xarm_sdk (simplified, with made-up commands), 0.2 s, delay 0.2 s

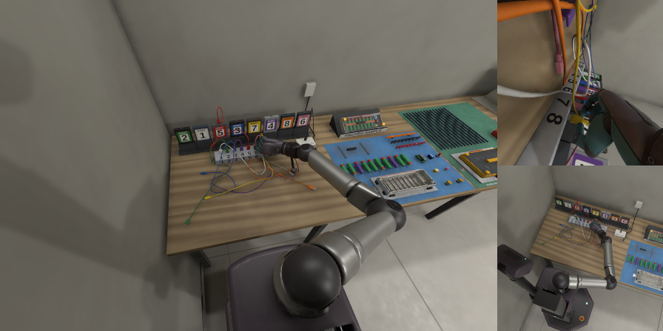R 671 -57 57, 91 17 -38, -14 99 10, 4, tips 16 34 107, 18 60 109, 7 46 62, -10 43 56, -22 41 51. Base. Camera 15 137 760, 60 -12 -79, -19 -98 0
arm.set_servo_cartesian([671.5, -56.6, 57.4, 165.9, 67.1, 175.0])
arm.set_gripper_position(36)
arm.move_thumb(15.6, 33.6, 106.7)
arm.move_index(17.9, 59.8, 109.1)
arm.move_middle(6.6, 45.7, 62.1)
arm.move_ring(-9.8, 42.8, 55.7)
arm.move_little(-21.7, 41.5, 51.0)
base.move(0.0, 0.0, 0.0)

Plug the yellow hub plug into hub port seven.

arm.set_servo_cartesian([671.1, -57.7, 53.5, 165.2, 66.7, 168.5])
arm.set_gripper_position(0)
arm.move_thumb(20.5, 56.0, 92.4)
arm.move_index(23.3, 37.2, 93.2)
arm.move_middle(6.7, 45.7, 62.2)
arm.move_ring(-9.9, 42.8, 55.5)
arm.move_little(-21.3, 41.5, 51.2)
